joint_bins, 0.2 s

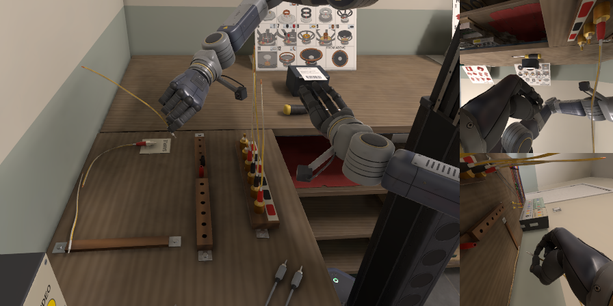R joints 62 78 -116 107 -10 4 34, 492 -82 133, 69 27 -67, -4 94 33, 0, tips 18 38 106, 19 52 108, 6 45 63, -10 43 57, -22 42 51. L joints -47 -33 3 125 87 -47 130, 197 -106 196, 34 -82 46, 48 57 66, 0, tips 15 -41 123, 22 -51 126, 4 -50 125, -12 -51 122, -27 -53 109. Torso joints 627. Base. Camera 466 542 493, -14 -82 -56, -99 15 3

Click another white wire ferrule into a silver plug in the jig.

168 128 120 147 99 158 93 0 128 128 128 128 128 128 128 128 128 128 128 128 128 128 128 128 128 128 128 128 128 128 0 128 128 128 128 128 128 128 128 128 128 128 128 128 128 128 128 128 128 128
